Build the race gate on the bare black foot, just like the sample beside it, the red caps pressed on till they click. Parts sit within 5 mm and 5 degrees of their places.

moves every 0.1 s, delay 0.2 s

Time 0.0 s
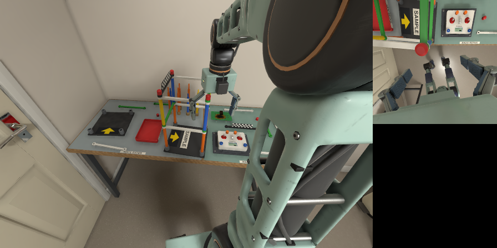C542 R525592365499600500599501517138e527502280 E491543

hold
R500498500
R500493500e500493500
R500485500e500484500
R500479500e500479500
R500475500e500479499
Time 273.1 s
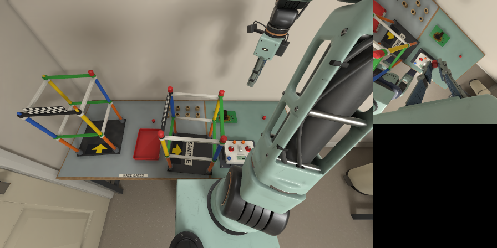C557 R562602375500600500558500582019e543502294 E500557

R452478509500498501500
R452479507500498501500
R451481504500498500500
R449482501500498500500
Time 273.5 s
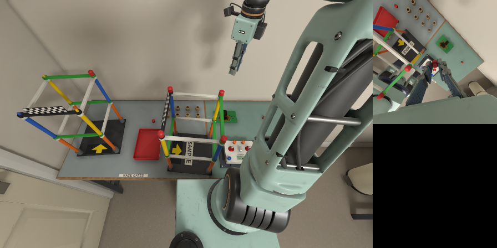C557 R542592379500600500555500583019e538502294 E500557

R449484498500498501500
R449486496500498501500
R449488492
R448490489500498500500
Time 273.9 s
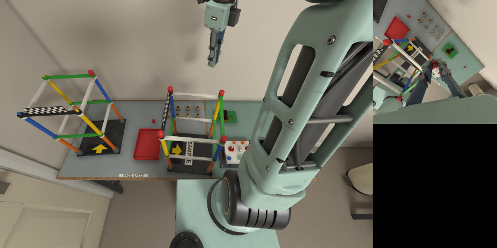C557 R520584379500600500552500585019e533502293 E500557

R448493486
R449495484500498501500
R450497482499497501500
R450498480
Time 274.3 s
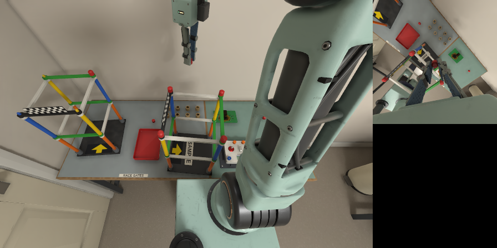C557 R497580374500600500550500586019e529501292 E500557

R450500479500498500500
R451500478
R451500478500498501500
R451501479500498501500
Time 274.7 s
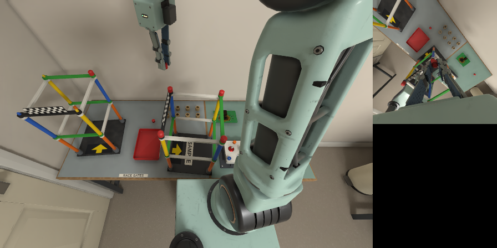C557 R475579364501600499547500588019e523502292 E500557

R450501480500498501500
R451501480500498501500
R451501479500498501500
R450502480500498500500
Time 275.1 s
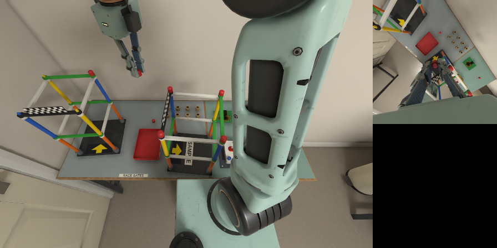C557 R454580355500600500545500589019e516504295 E500557

R449503481500498500500
R450504481500498501500
R450506481500498501500
R450508481500498501500
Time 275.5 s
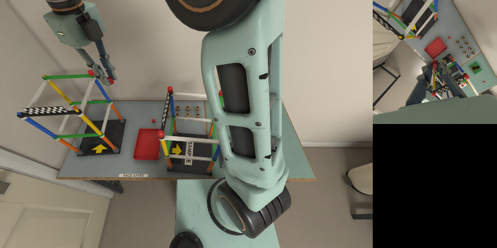C557 R432581346501600499542500591019e504510300 E500557

R451514482500498501500
R455518483500498501500
R465523488
R477525492500499501500
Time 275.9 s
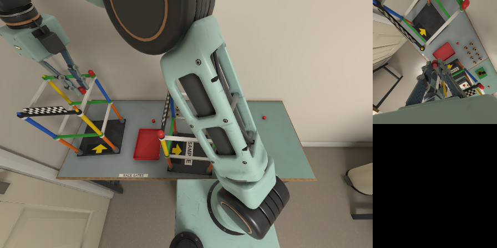C557 R411585338501600499539501592019e489519303 E500557

R489522497
R496516499500499501500
R499510500
R500505500
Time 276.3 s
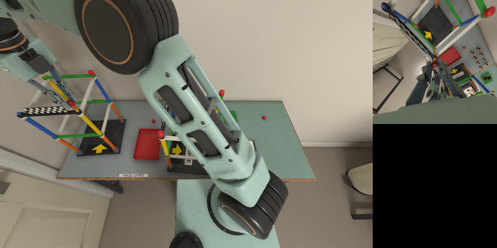C557 R402595335500600499538501592019e484524303 E500557

R501503500
hold
hold
R500500500
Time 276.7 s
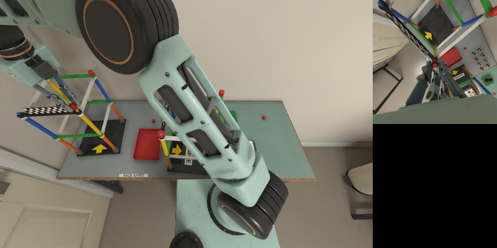C557 R402597335500600499538501593019e484523304 E500557

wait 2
R499501500
R499503501
R499505501
R499505501
R500505500
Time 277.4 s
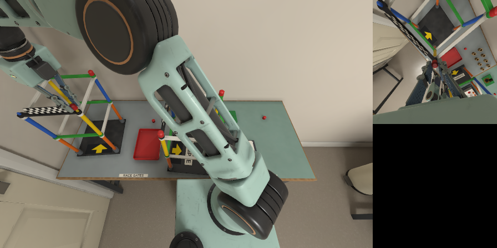C557 R402599335500600499538501593019e484524304 E500557

R500504500
R500504500
R500505500
R500504500
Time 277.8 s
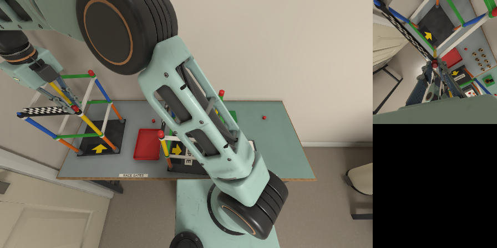C557 R402600335500600499538501593019e484524304 E500557

hold
hold
R500500500500500500510
R500500500500500500508
hold
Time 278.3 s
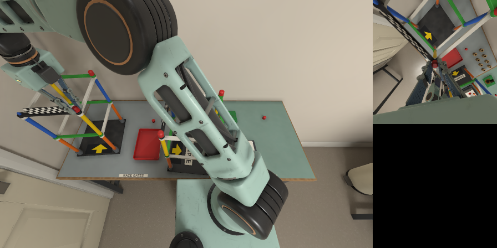C557 R402601335500600499538501593019e484524304 E500557

hold
R500498500
R500493500
R501489500
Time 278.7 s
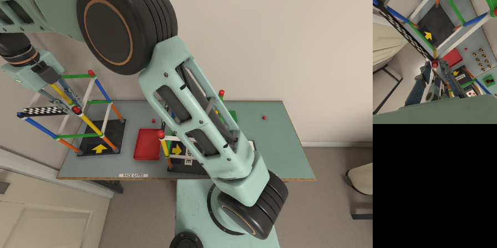C557 R402601335500600499538501593027e484524304 E500557

R501489499
R501493500
R500497500
hold
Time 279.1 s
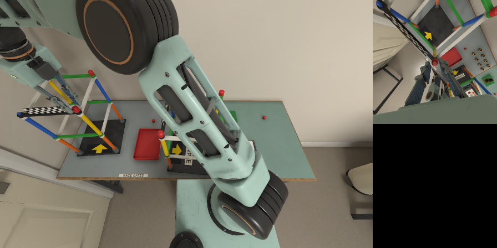C557 R402597335499600499538501593027e484524304 E500557

hold
R500500500500500500473
hold
hold
hold
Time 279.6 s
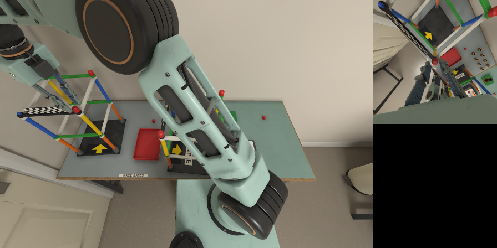C557 R402597335500600499538501593025e484524304 E500557

hold
R500502500
R500504500
R500506500
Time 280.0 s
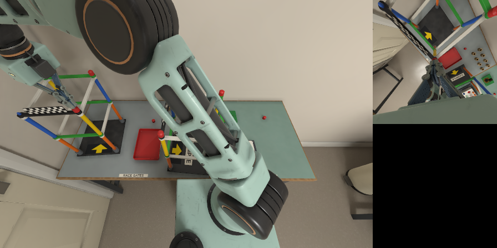C557 R402597335499600499538501593000e484524304 E500557

R500507500
R500507500
R500510500
R500512500
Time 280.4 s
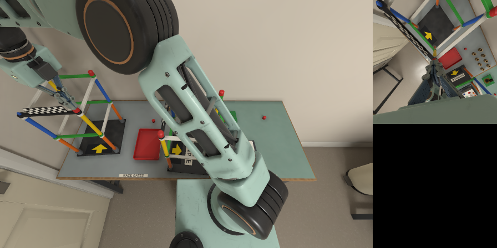C557 R402598335499600499538501593000e484524304 E500557

R500515500
R500517501
R500517501
R500518501499500498500
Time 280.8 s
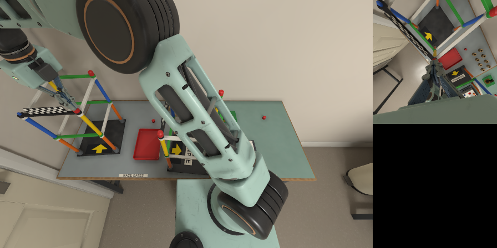C557 R401599335498600500538501593000e484523304 E500557

R499519500
hold
hold
R500519501
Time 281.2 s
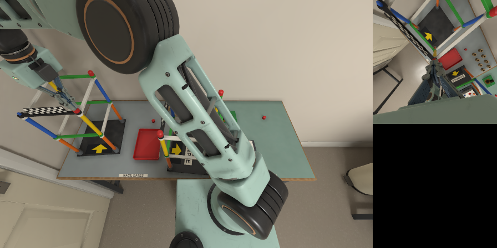C557 R401599336498600500538501593000e483524304 E500557

hold
R500516501
R500503501
R499489501
R499486500
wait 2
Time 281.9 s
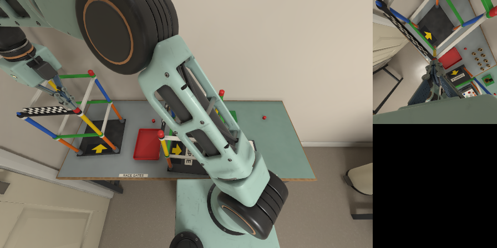C557 R402596335500600499538501593000e484524303 E500557

hold
R505491503500500500540
R512483508
R526486517
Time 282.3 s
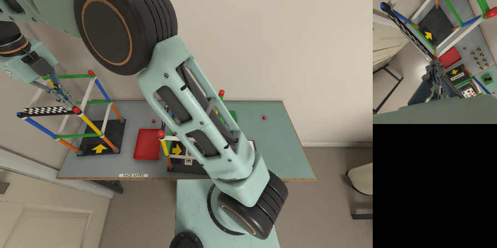C557 R402595335500600499538501593000e484523303 E500557

R539496524
R546504528
R546508527
R545512526
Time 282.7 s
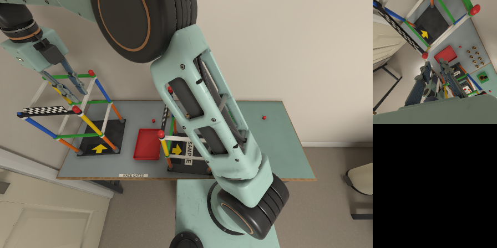C557 R415590343500600499538501593040e495517304 E500557

R545514525
R545515525
R545515525
R545516524
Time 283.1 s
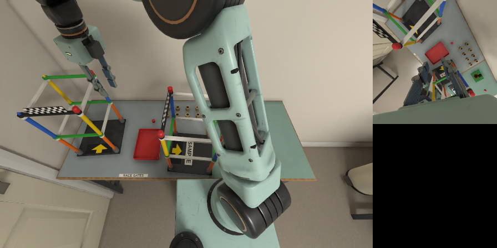C557 R435596355499600499538501593040e507512305 E500557

R545517523
R545518522
R546518522
R547518521
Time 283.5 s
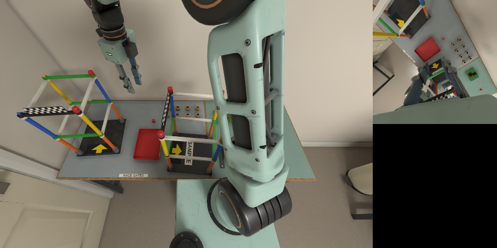C557 R454603365499600499538501593040e515510306 E500557

R546518520
R547519519
R547519518
R548519517
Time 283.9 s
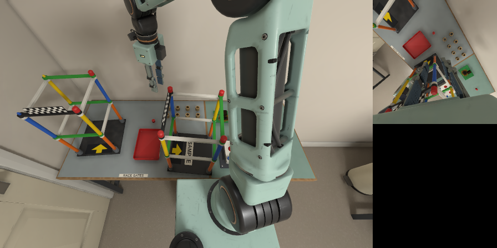C557 R475611375499600499538501593040e523509308 E500557

R548520515
R549520515
R549520514
R548519512
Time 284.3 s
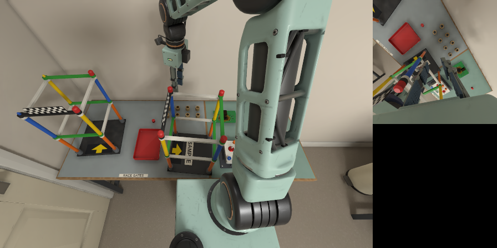C557 R496620382499600499538501593040e530511312 E500557

R549520511
R549519510
R549519509
R549520508
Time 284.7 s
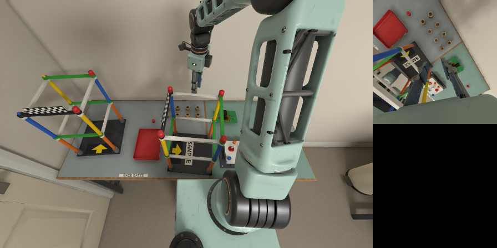C557 R517628387499600499538501592040e537513316 E500557

R549519507
R550519506
R550519505500501499500
R550519504
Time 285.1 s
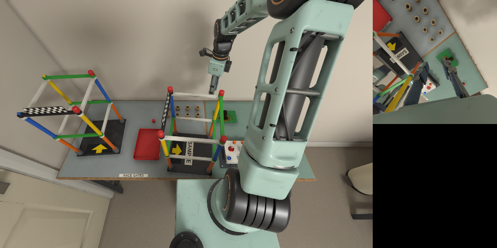C557 R539637391499600499538501592040e547518320 E500557

R551519504
R551520503
R550520502
R550520501
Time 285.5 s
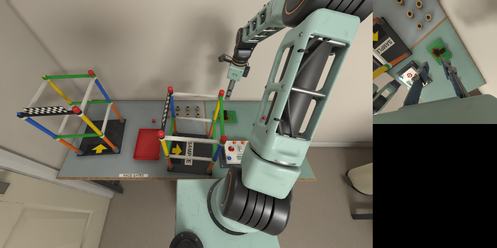C557 R561645393500600499539501592040e557524324 E500557

R550519501
R550520501
R550521500
R550522499
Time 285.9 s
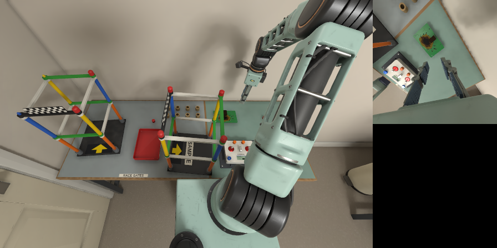C557 R582654394499600499539501592040e568532327 E500557

R548522499
R548524499
R547526499
R545529498
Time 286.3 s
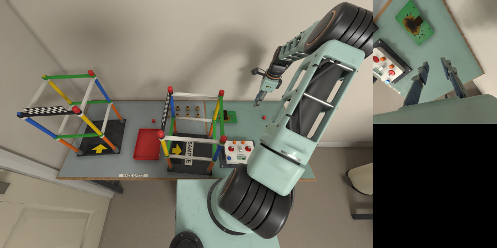C557 R604664393499600499539501592040e580544328 E500557

R542531498
R531531499
R521530500
R511524500
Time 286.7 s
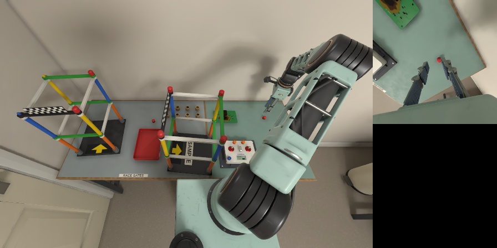C557 R623677393499600499539501592040e589560329 E500557

R505517500
R501509501
R500505500
hold
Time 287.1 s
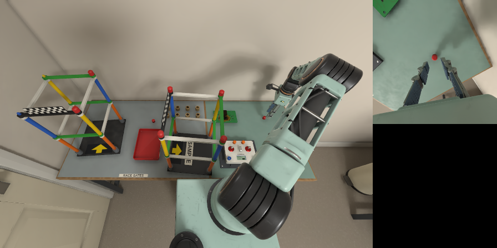C557 R628686393500600500539501592040e591567330 E500557

hold
hold
R499501500
R498503501
R497505501
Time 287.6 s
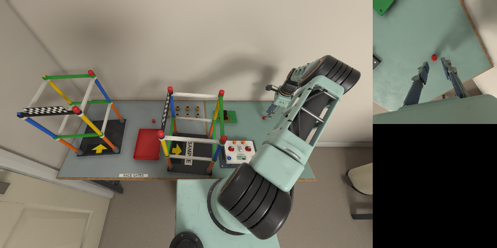C557 R628687393500600500539500592040e591567330 E500557

R497505501
R497505501501499500500
R498506501
R498506501
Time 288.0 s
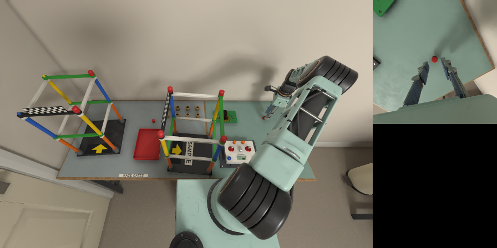C557 R626689393500600500539500592040e591568331 E500557

R498505501
R499505500
R500506500
R500506500
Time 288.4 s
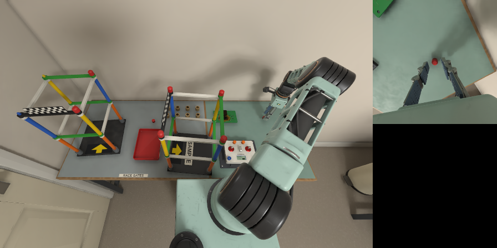C557 R626691393500600501538500592040e591569331 E500557

R500506500
R501505500
R501506500
R500505500
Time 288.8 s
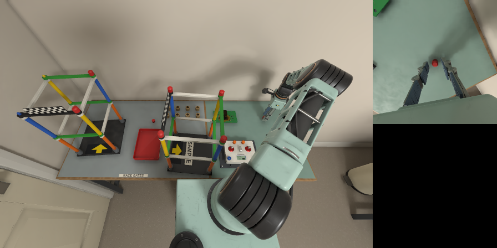C557 R626694393500600500538500592040e591571332 E500557

hold
hold
R500499500500500501474
hold
